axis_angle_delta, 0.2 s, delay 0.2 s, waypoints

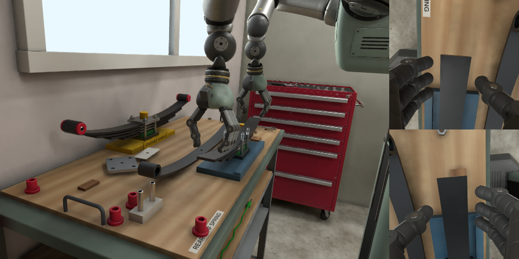R 379 -132 137, -3 -17 -98, -100 1 3, 54, tips 0 -37 145, 23 35 147, 0 35 146, -23 35 146. L 379 337 131, -3 17 -98, 100 0 -3, 54, tips 0 36 145, 23 -35 147, 0 -35 147, -23 -35 146. Base. Camera 150 967 343, 39 -89 -26, -91 -41 5

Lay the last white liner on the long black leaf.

right position: 0.0 0.0 0.0; rotation: 0.73 -0.29 -0.61 0.2; gripper: 5.5; thumb: 0.0 0.0 0.0; index: 0.0 0.1 0.0; middle: 0.0 0.1 0.0; ring: 0.0 0.1 0.0
left position: 0.0 -0.1 0.0; rotation: 0.84 -0.48 0.23 0.8; gripper: 7.0; thumb: 0.0 1.2 0.3; index: 0.0 -1.6 0.1; middle: 0.0 -1.1 0.2; ring: 0.0 -1.8 0.2
base: 0.0 0.0 0.0
